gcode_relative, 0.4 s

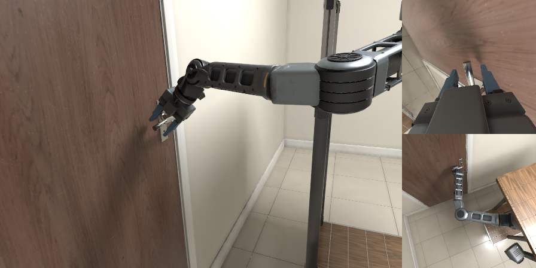R 558 -697 1019, -1 -71 -71, 0 -71 71, 54. Camera 1258 -193 1276, -84 -43 -33, -44 90 -7

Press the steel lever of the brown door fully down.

G91 G1 X-0.8 Y-11.5 Z-11.2 A0.1 B-0.3 C-0.1 S0.4
